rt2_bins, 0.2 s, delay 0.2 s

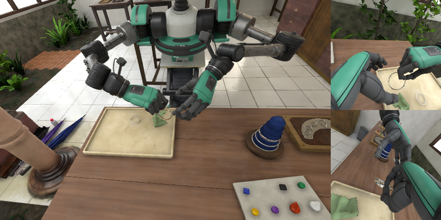R 578 -62 137, -9 29 -95, 13 95 28, 0, tips 18 41 105, 19 54 107, 6 45 63, -10 43 56, -22 42 51. L 576 7 174, -4 -76 -65, -100 -1 7, 79, tips 15 0 124, 21 -94 126, 4 -94 125, -12 -94 122, -28 -95 107. Base. Camera 951 39 515, -70 -14 -70, -11 99 -9

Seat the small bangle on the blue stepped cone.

0 128 128 128 128 128 128 255 128 128 128 128 128 128 128 128 128 128 128 128 128 128 128 128 128 128 128 128 128 44 128 128 128 128 128 128 128 128 128 128 128 128 128 128 128 128 128 128
